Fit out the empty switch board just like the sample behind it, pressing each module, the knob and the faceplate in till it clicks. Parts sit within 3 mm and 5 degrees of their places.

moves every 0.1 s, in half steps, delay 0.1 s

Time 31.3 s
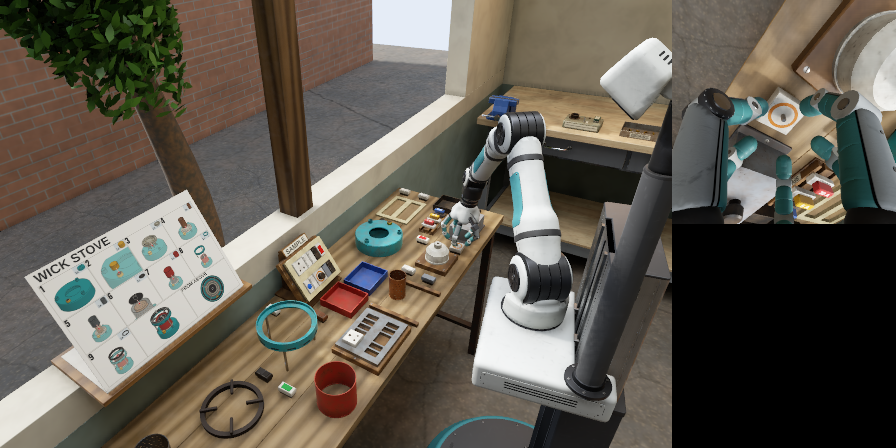C533 R600753601488599507436487576060t500462647i536488647m522531647r477531647l464488647e609620523

R500528498
R500522498
R500514498
R500506498
hold
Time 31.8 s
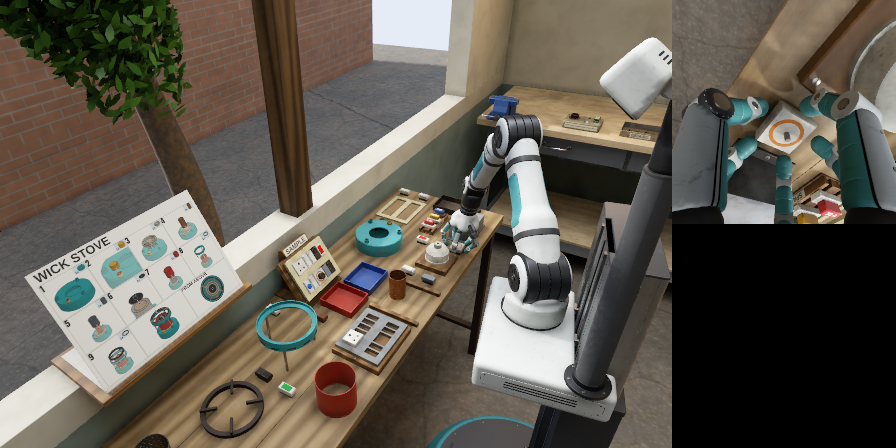C533 R600760601488599507436487575060t500462647i536488647m522531647r477531647l464488647e609623527

hold
Rt500502500i498501500m499499500r502498500l502501500
Rt500505500i495502500m497496500r503495500l505502500
Rr503496500l505502500
Rt500505500i495502500m497496500r503495500l505502500
Rt500505500i495502500m497496500r503496500l505501500
Rt500501499i497501499m498498499r502497499l503501499
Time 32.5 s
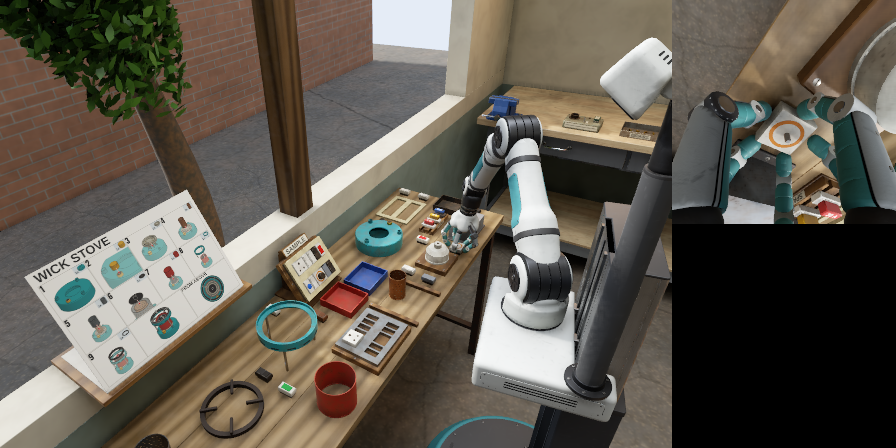C533 R600760601488599507436487575050t500467647i532490647m520527647r480527647l468490647e609624527

Rt500503499i492502497m496495498r505494497l507502497
Rt500506497i488504495m494492496r507490495l512504495
Ri487504495m494492496r508490495l512504495
R498492498r507491495
R498486498i487504495
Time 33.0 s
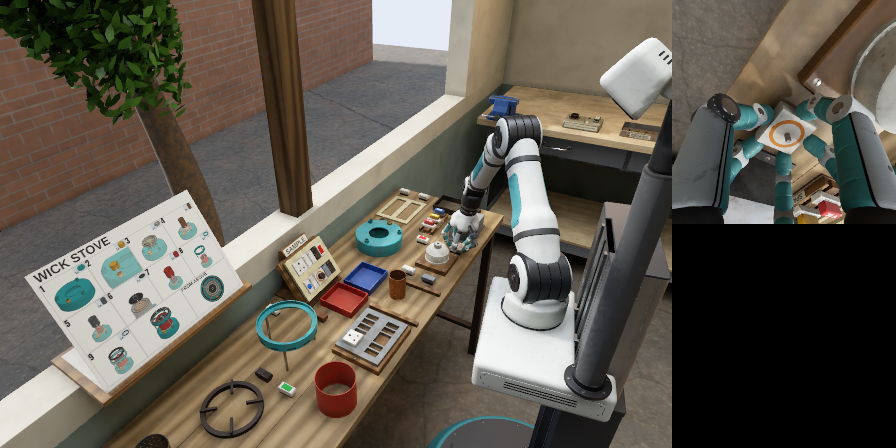C533 R600760601488599507436487575043t500470645i531490647m517524646r482524646l471491646e609624527

R500480498l511503496
R500478498
R500484498r506493496
hold
R500498498
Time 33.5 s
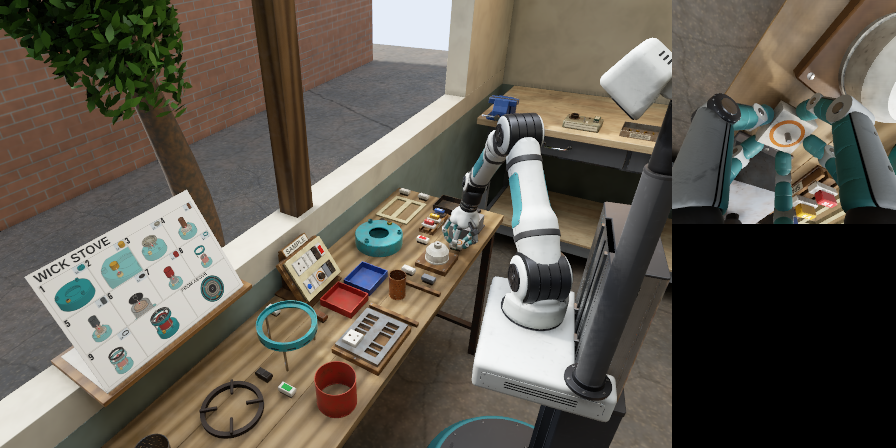C533 R600756601488599507436487575042t500471645i531490647m517523645r482523646l471491646e609621525

hold
R500492498
R500472498i487504494m496493496r506494497l511502495
R499446494
R489422482
R477412466500502500500
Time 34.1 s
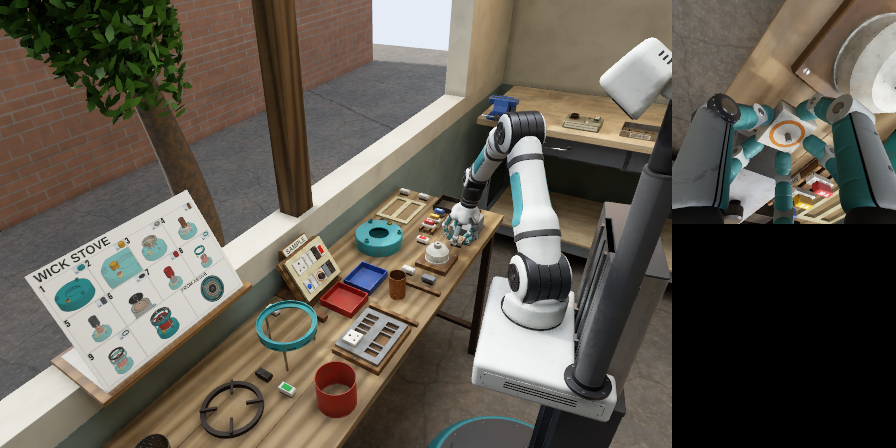C533 R600750601488599507436487575042t500471645i531490646m517523645r482523645l471491646e609618522

R462424447
R451444431
R444464422i487504495m496493497r507495497l511501496
R441480415
R442492413498502500500
